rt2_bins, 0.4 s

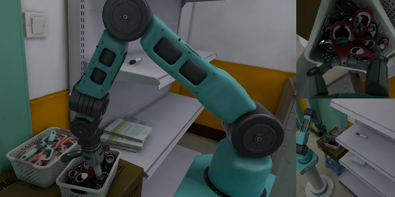R 435 72 803, 7 -29 -95, 82 -53 23, 13, tips 0 -18 107, 19 68 121, 0 10 110, -19 65 122. Camera 43 560 1299, 40 -85 -34, -89 -45 10

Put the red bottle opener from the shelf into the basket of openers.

0 128 128 130 128 128 128 216 128 124 130 128 130 127 128 136 131 128 129 127
